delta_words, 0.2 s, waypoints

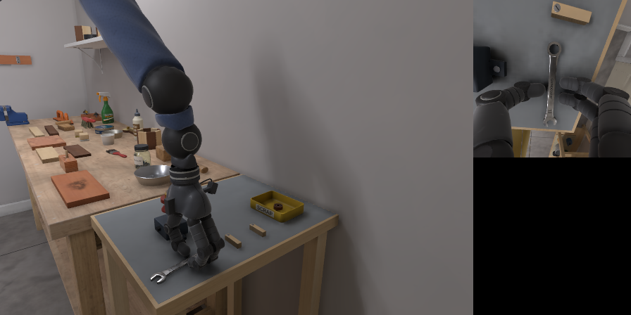R -93 399 555, 5 100 -5, 72 -7 -69, 22, tips 0 -23 159, 15 22 160, -15 22 161. Base. Camera 405, 0 29 96, 100 -1 0

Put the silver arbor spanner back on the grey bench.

R right 1 up 5 open 3t500498500i500502500m500502500 B500500500
